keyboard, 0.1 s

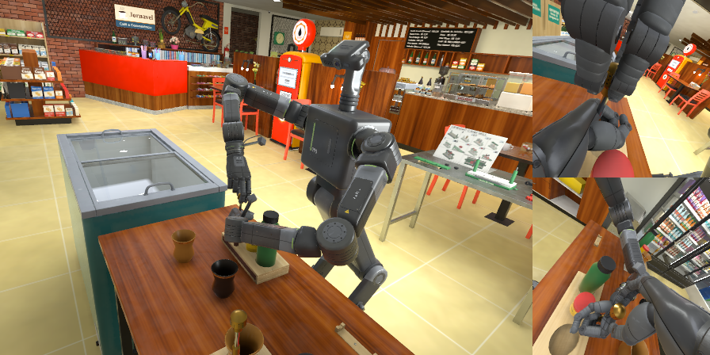R -40 469 943, -1 100 -2, 33 -1 -94, 38, tips 15 20 125, 24 73 125, 6 73 126, -10 41 66, -22 39 59. L 2 584 988, 58 50 64, 72 3 -69, 0, tips 35 -65 102, 21 -42 63, 5 -40 64, -10 -38 59, -23 -37 55. Base. Camera 703, 4 38 92, 100 -10 0

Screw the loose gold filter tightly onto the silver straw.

R> q9
